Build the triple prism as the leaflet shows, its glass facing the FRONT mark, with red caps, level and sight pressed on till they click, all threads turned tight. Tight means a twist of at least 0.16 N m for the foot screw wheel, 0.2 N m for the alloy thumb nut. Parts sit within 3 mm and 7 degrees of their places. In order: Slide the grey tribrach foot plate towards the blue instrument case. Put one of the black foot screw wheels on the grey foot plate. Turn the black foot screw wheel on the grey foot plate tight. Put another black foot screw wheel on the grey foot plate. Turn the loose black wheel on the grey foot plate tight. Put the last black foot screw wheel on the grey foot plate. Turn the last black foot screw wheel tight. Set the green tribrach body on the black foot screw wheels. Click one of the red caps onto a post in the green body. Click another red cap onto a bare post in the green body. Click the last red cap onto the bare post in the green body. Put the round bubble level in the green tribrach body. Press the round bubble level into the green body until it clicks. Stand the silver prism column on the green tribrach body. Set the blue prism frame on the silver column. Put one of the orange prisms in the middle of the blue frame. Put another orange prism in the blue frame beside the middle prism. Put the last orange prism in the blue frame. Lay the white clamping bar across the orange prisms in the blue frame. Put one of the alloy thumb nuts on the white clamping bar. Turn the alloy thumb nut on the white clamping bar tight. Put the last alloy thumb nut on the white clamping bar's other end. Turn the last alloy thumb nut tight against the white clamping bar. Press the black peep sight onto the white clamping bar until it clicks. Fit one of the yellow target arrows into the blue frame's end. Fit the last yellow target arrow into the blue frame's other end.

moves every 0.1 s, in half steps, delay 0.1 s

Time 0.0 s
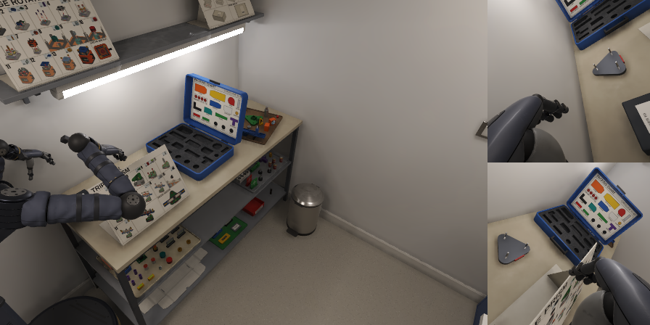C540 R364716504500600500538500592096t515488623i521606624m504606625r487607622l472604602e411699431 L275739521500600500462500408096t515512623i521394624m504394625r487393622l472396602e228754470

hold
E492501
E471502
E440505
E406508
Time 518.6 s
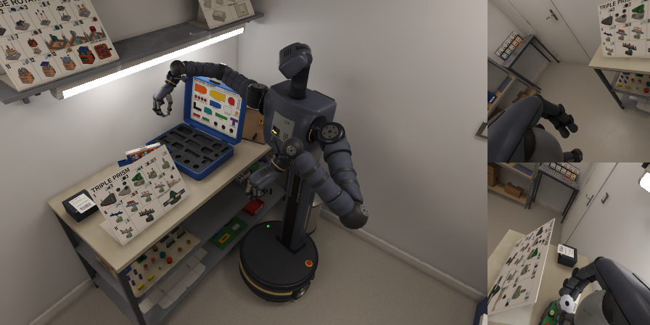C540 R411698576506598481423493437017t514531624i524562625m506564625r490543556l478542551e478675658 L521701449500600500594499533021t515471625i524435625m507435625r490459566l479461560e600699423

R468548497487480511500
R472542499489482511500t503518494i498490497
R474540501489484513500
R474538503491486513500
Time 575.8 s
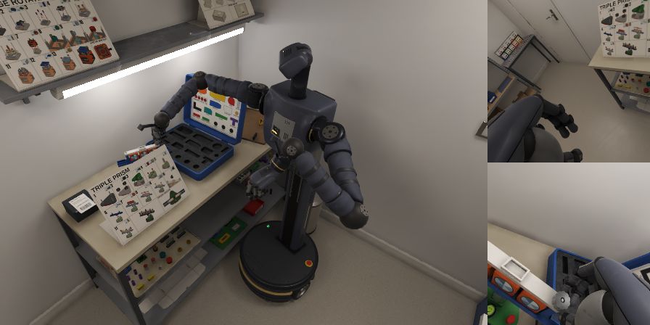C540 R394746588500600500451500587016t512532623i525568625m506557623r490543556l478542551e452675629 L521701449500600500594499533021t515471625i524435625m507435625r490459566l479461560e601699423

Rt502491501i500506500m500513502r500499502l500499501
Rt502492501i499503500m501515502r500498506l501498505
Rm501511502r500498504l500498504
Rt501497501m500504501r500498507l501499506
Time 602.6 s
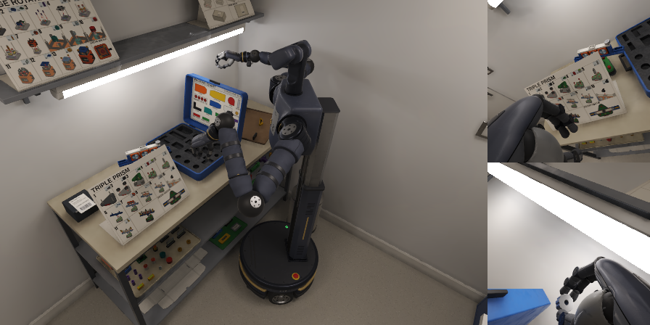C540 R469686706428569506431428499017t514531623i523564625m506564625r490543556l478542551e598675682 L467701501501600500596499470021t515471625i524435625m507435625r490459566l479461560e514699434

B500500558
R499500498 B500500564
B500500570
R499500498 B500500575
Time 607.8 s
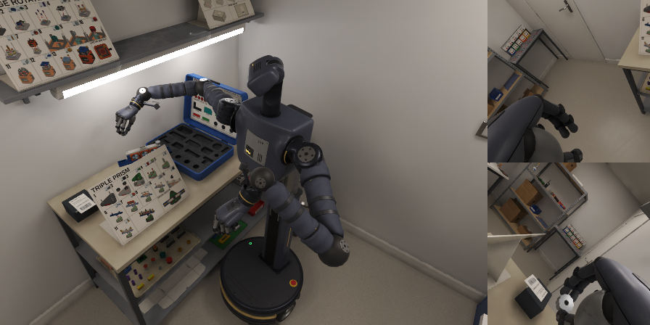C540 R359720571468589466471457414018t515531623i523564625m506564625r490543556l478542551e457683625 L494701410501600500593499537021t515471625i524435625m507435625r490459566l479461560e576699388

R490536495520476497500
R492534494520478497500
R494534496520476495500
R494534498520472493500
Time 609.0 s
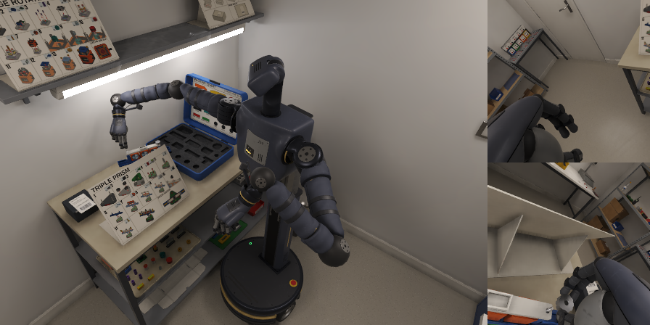C540 R357738570497600495522496403018t515531623i523564625m506564625r490543556l478542551e425675598 L495701410500600500593499537021t515471625i524435625m507435625r490459566l479461560e576699388

R498510496512490495500
hold
hold
R500498502500500500500
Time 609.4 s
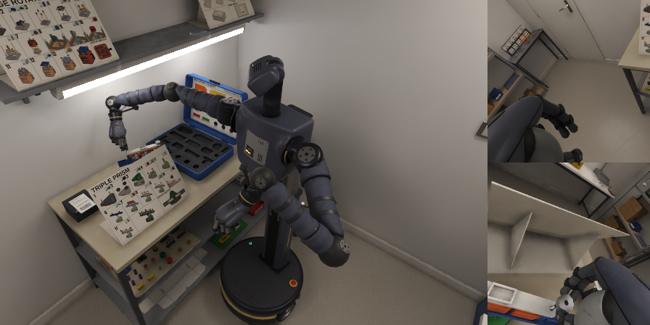C540 R357739569500600500527500404018t515531623i523564625m506564625r490543556l478542551e422675595 L495701409501600500593499537021t515471625i524435625m507435625r490459566l479461560e576699388

hold
hold
hold
R502500500
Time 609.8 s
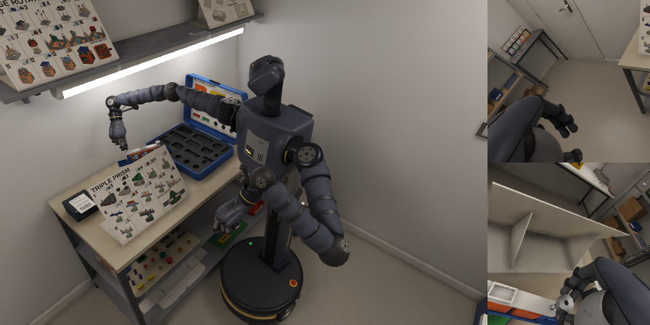C540 R356739569500600500527500404018t515531623i523564625m506564625r490543556l478542551e422675595 L495701410501600500593499537021t515471625i524435625m507435625r490459566l479461560e576699388

R502504500498500500500
R502512502496500498500
R502516502
R502514500
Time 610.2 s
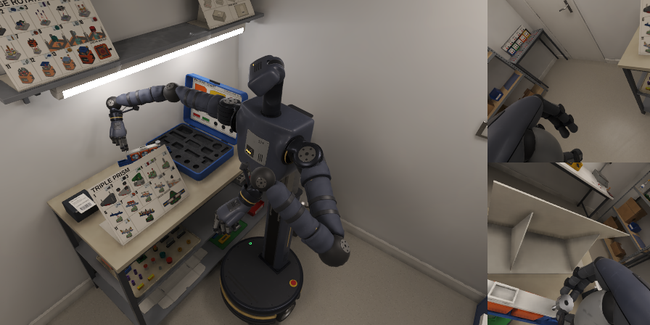C540 R357742570501600498527498404018t515531623i523564625m506564625r490543556l478542551e422676594 L495700410500600500593499537021t515471625i524435625m507435625r490459566l479461560e576699388

R500512500
R502512500
R502512500
R500512500
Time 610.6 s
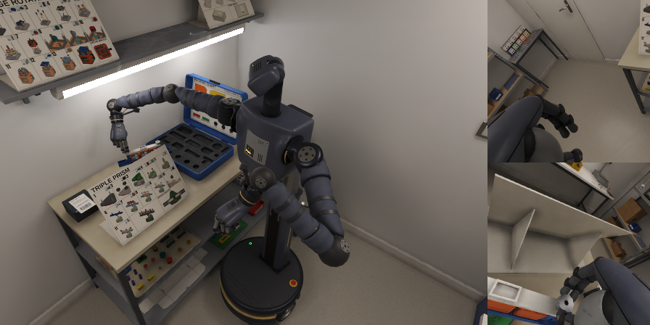C540 R357744569501600498527498404018t515531623i523564625m506564625r490543556l478542551e422676593 L495701410500600500593499537021t515471625i524435625m507435625r490459566l479461560e576699388

R498510500
hold
hold
hold
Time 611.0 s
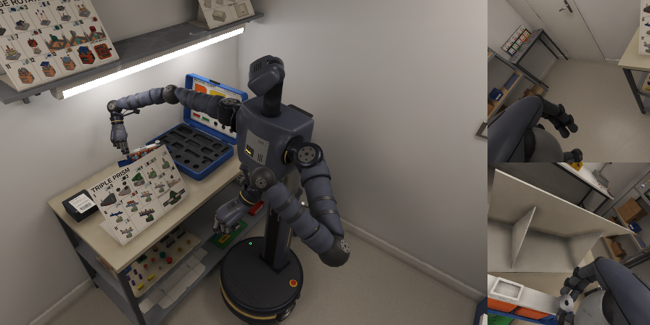C540 R357745569501600498527498404018t515531623i523564625m506564625r490543556l478542551e421677593 L495701409500600500593499537021t515471625i524435625m507435625r490459566l479461560e576699388

R502502502500532500500
R502502502500564500500
R504500504500586500500
R506500504500596500500
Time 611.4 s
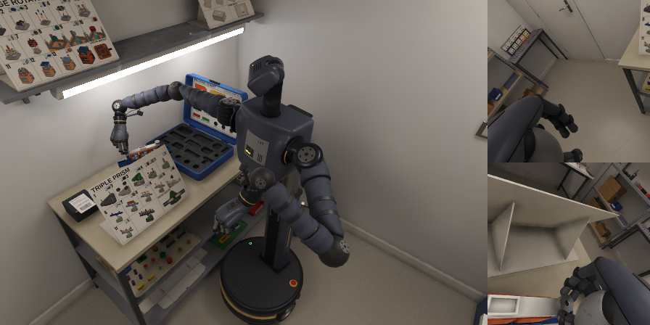C540 R357746569500600499488499401017t513531623i523563625m506564625r490543556l478542551e430676605 L495701409501600500593499537021t515471625i524435625m507435625r490459566l479461560e576699388

R506502502500594502500
R504502500500586502500
R502502498500576500500
R502504500500568500500
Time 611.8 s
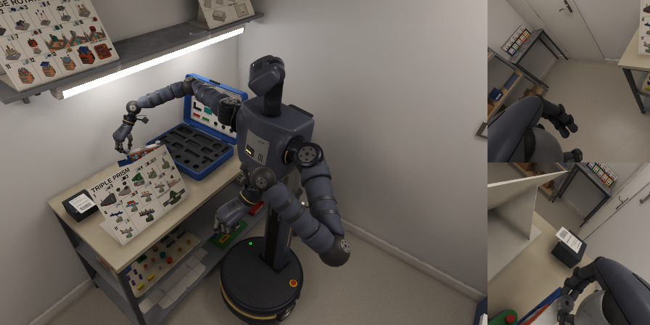C540 R358745569499600499432499427017t513531623i523563625m506564625r490543556l478542551e443677617 L495701409500600500593499537021t515471625i524435625m507435625r490459566l479461560e576699388

R502504500500560500500
R504502500500558500500
R504502500500558500500
R502504498500560500500t504515496i499492498
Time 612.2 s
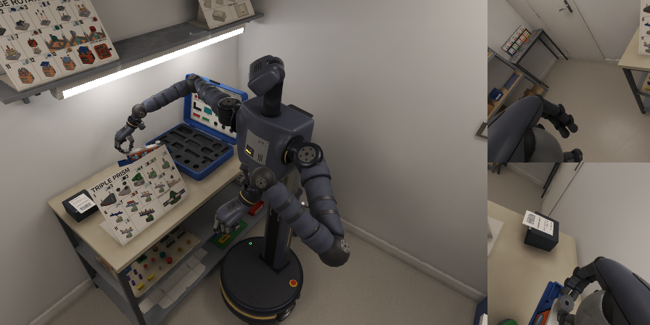C540 R358745569499600500409499458017t513531623i523563625m506564625r490543556l478542551e446675619 L495701410500600500593499537021t515471625i524435625m507435625r490459566l479461560e576699388

R502504498500568500500
R502504498500578500500
R500504500502590500500
R500502500502602500500
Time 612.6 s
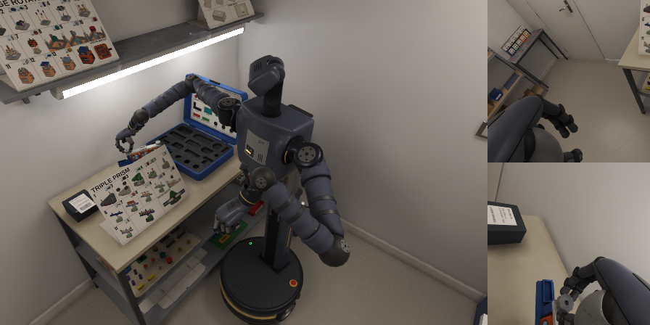C540 R358745569499600500402499518017t515532624i523564625m506564625r490543556l478542551e442675616 L495700410500600500593500537021t515471625i524435625m507435625r490459566l479461560e575699388

R500502498502608500500
R498504498502610500500
R498504498502612498500e427508420
R500502498502610498500
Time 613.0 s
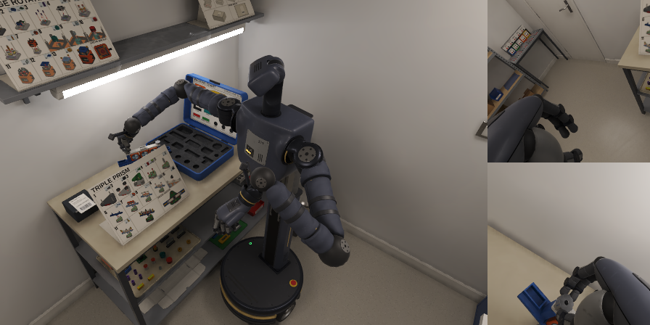C540 R357745569499600501444499583018t515531624i523564625m506564625r490543556l478542551e428677603 L495700410500600500593499537021t515471625i524435625m507435625r490459566l479461560e576698388

R502500498502598498500
R502502498502582498500t502512496i499494498m500494498e458506434
R500502500502554500500t501504499i500498499m500498499
R500500500502528500500t500499500i500501500m500501500
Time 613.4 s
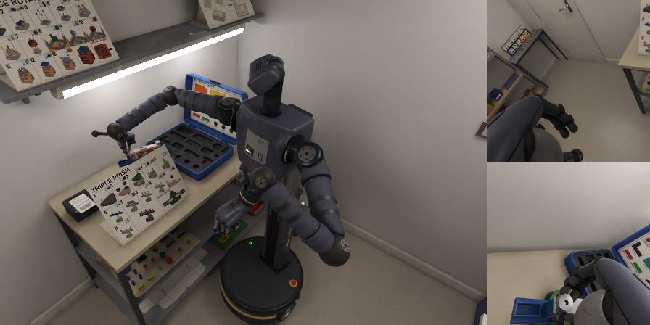C540 R357745568500600502499498600018t515531624i523564625m506564625r490543556l478542551e419678589 L495701409501600500593499537021t515471625i524435625m507435625r490459566l479461560e576698388

Rt500498500i500502500m500502500
Rt500497500i500503500m500503500
Rt500496500i500504500m500504500
Rt500495500i500506500m500505500r500498504l501498503
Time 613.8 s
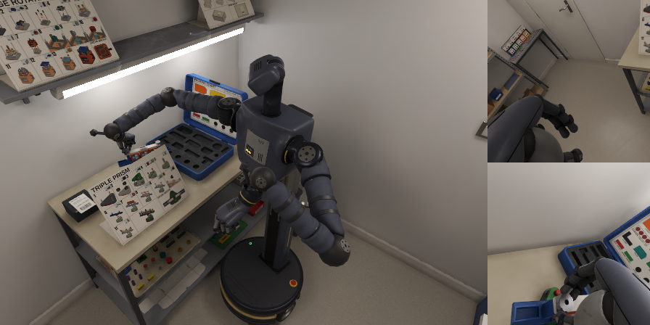C540 R357745569501600502504498600025t515528624i524568625m506567625r490543556l478542551e419678588 L495700410500600500593499537021t515471625i524435625m507435625r490459566l479461560e576698388

Rt500495500i500504500r500499503l500499503
Ri500502500r500498507l501498505
Rr500500504l500499503
R500498498r500500504l500500502
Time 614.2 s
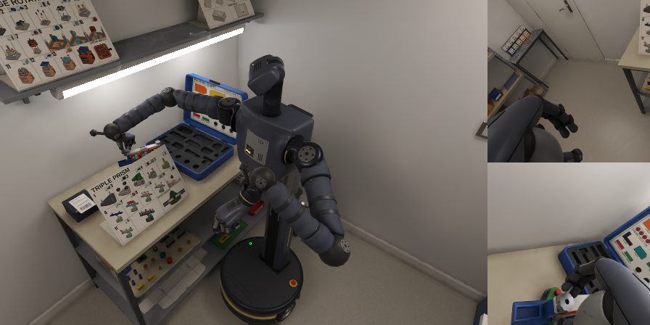C540 R357745568501600502504498600033t515523624i524571625m506571625r490541562l478540556e419678588 L495701410500600500593499537021t515471625i524435625m507435625r490459566l479461560e576698388

Rr500500502l500500502
Rr500500502
Rr500500502
R500500500r500500502l501500502
R500500500498484500500r500499501
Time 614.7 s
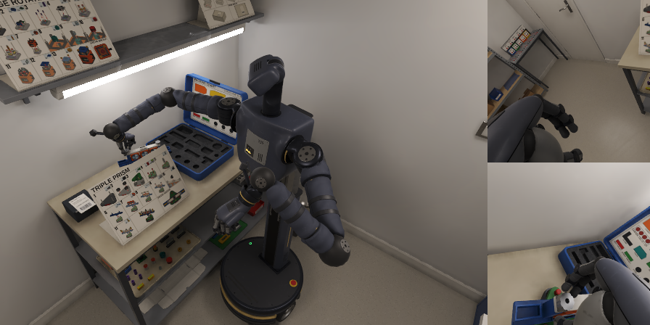C540 R357745568501600502504498600033t515523624i524571625m506571625r490541565l478540558e419678588 L495701410500600500593499537021t515471625i524435625m507435625r490459566l479461560e576698388

R502500500498454500500r500499501
R502500502500424500500
R504500504500402500500
R504498504498392500500l500499500
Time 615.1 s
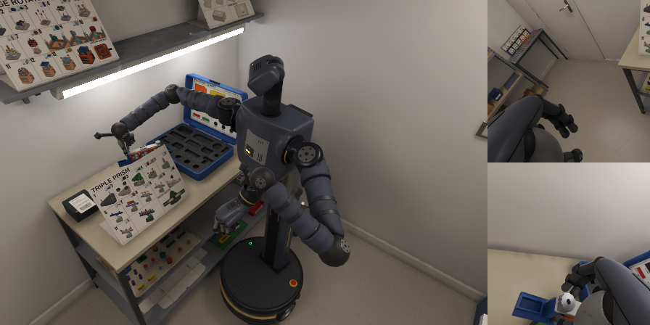C540 R357746568500600502455498589033t515523624i524571625m506571625r490540566l479540559e425677599 L495701409501600500593499537021t515471625i524435625m507435625r490459566l479461560e576698388

R502498504498390500500
R502500502498390500500e572494570
R502500502498390500500
R500498502498396500500e559498549
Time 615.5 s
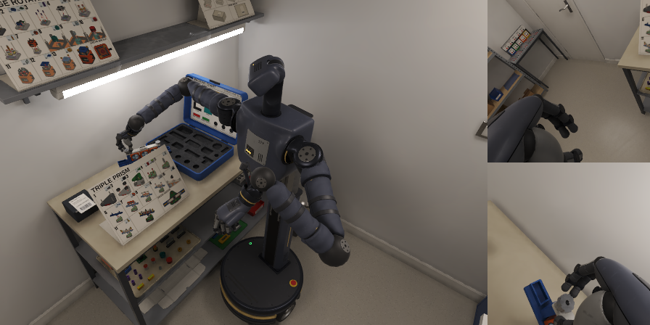C540 R358746569500600501407500538033t515523624i524571625m506571625r490540566l478539559e436676611 L495701410500600500593499537021t515471625i524435625m507435625r490459566l479461560e576699388

R500498502498406500500
R498500502498420500500
R496498504498432500500
R498500504498440500500
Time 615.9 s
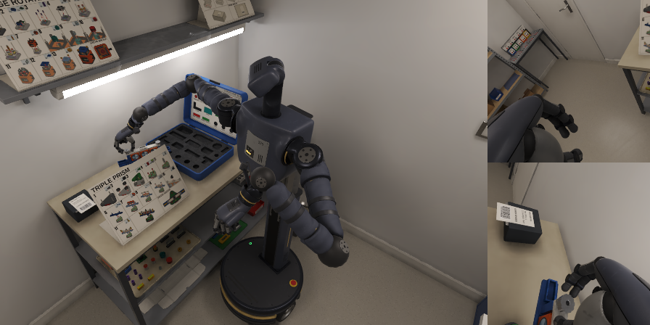C540 R358745569500600501404500473033t515523624i524571625m506571625r490540566l478539559e445675618 L495700410500600500593500537021t515471625i524435625m507435625r490459566l479461560e575699388

R498498502498444500500
R498500502500444500500
R498500500500442500500
R500500500500436500500
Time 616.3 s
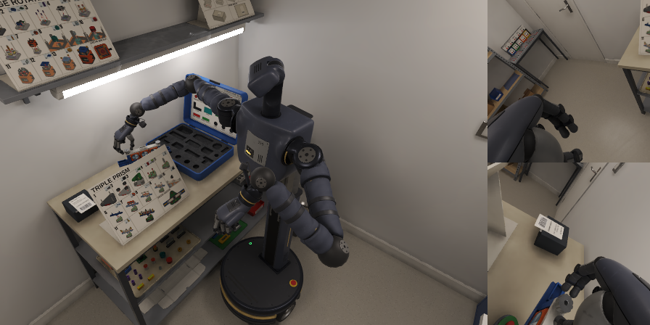C540 R357745569500600500426500432033t515523624i524571625m506571625r490540566l478539559e443676617 L495700410500600500593500537021t515471625i524435625m507435625r490459566l479461560e575699388

R500498500498426500500
R498500498498416500500t500507500i500493500m501496500
R498500498500406500500t500509500i500490500e430502438
R498500498500404500500t500503500i500494500m500496500
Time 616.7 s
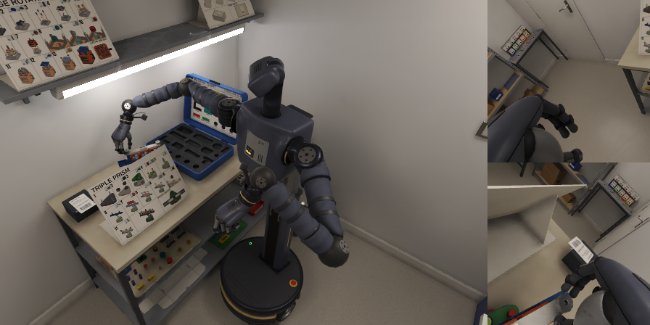C540 R357745570500600500469500405028t515526624i524568625m506569625r490540566l478539559e437677612 L495700410500600500593500537021t515471625i524435625m507435625r490459566l479461560e575699388

R498498498500412500500t500503500i500501500m500496500
R500500498500436500500t500498500m500496500
R502500500502468500500m500496500
Rt500498500m500496500
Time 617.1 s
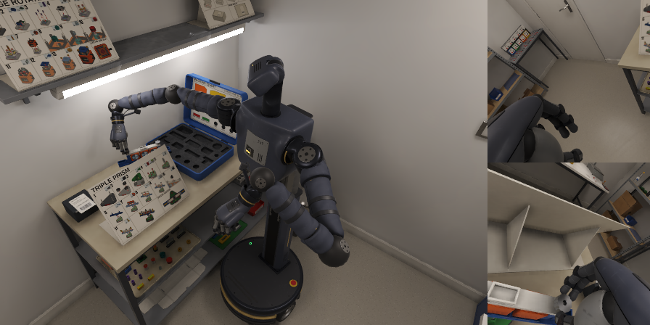C540 R357745569500600499523499403023t515528624i524567625m506564625r490540566l478539559e423679596 L495701409501600500593499537021t515471625i524435625m507435625r490459566l479461560e576699388

Rt501504500i500499500m500499500
Rt501510498i499496499m500498499r500500497l501501498
Rt501509498
R500502500500518500500m500496498r500500497l501501497
